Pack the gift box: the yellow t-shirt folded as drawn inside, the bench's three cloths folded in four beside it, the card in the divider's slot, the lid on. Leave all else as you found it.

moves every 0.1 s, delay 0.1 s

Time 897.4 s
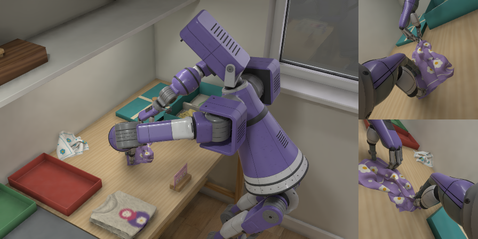C534 R461810691495600500401495490000t515539625i521550626m503548624r487547622e549730723 L448816648500600503507503400045t515484624i521424626m504423625r487423622e458725564

Rt504534483 Lt500497500i500503500m500503500r500503500
Rt503522490i499489495m501501499r499507501 L500502500t500495500i500505500m500505500r500506500
Rt501497498i500511501m500517501r499519501 Li500505500m500505500e501505497
Rt500479500i500524500m500527501r500526500 Lt500495500i500505500m500505500r500506500
Rt500475501i499523500m501524501r500519500 Lt500495500i500506500m500505500r500506500
Rt500480501i499517499m501514500r501508499 L500502500t500495500i500506500m500505500r500506500
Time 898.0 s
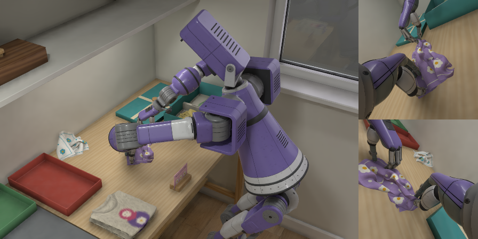C534 R461810691495600500401494490011t515536623i522560626m503563625r487564623e549730723 L448816648500600503507503400036t515480625i521429626m504429625r487429622e458726563

Rt500493500r501506499 Lt500494500i500506500m500505500r500506500
Rm500501500 Lt500494500i500506500m500505500r500506500
Lt500493500i500506500m500505500r500506500
Lt501493500i500506500m500506500r500506500
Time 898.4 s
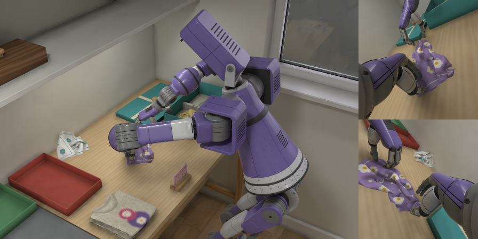C534 R461810691495600500401495490045t515517625i521576625m504577625r488576622e549730723 L447816648500600503507503400026t514477625i521437626m504435626r487437622e458726563

Lt501493500i500506500m500506500r500506500
Lt501492500i500506500m500506500r500506500
Lt500492499i500506499m500506499r500506499
Lt500491499i500507499m500506499r500506499
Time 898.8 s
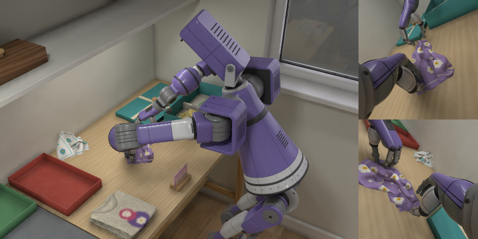C534 R461810691495600500401495490045t515517625i521577625m504577625r488577622e549730723 L447816648500600503507503400014t515472625i521443626m504442626r487444622e458726563

Lt500492499i500506499m500505500r500506500
Lm500504500r500505500
Lt500493499i500504499m500505500
Lt500492499m500505500
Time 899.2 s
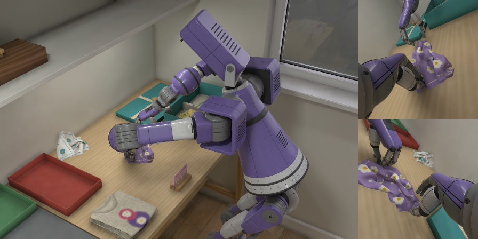C534 R461810691495600500401495490045t515517625i521577625m504577625r488577622e549730723 L448816648500600503507503400001t515465625i521450625m504448625r487451622e458726563

Lt501490497i499504498m500502498
Lt502477491i498512495m500506496
Lt504466484i497519491m501510494
Lt505464483i497521490
hold
